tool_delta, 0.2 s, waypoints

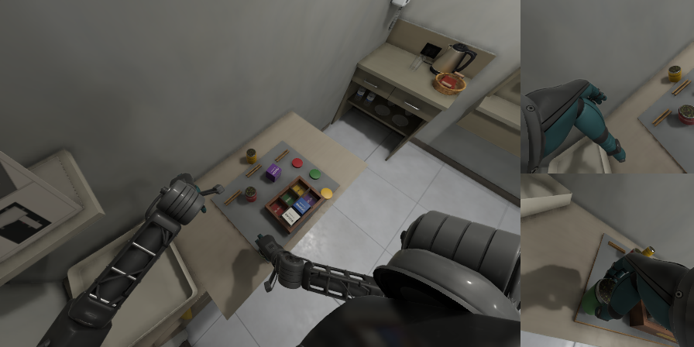R 21 828 88, 0 100 0, -56 1 83, 51, tips 15 12 124, 24 78 126, 6 79 125, -10 41 61. L -210 571 228, 0 100 0, 55 0 -83, 96, tips 15 12 123, 21 -106 124, 4 -106 125, -13 -107 122. Base. Camera 928, 0 88 47, 100 0 0

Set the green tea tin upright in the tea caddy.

R481510463500500492485t500509499i499495500m500494499r500500498 L500500500 B500500500
